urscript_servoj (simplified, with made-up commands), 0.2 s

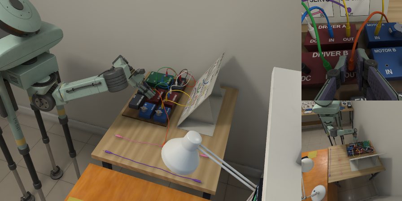R joints -21 111 -103 115 -117 102 127, 524 454 72, 79 8 -61, 12 -99 2, 16. Torso joints 581. Base. Camera 1243 -664 1059, -43 66 -61, 84 54 0
servoj([-0.3694, 1.9335, -1.8053, 2.0098, -2.0469, 1.7880, 2.2213])
rq_move(222)
set_torso([0.581])
set_base([0.000, 0.000, 0.0000])

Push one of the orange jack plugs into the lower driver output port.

servoj([-0.3688, 1.9332, -1.8042, 2.0082, -2.0444, 1.7870, 2.2192])
rq_move(210)
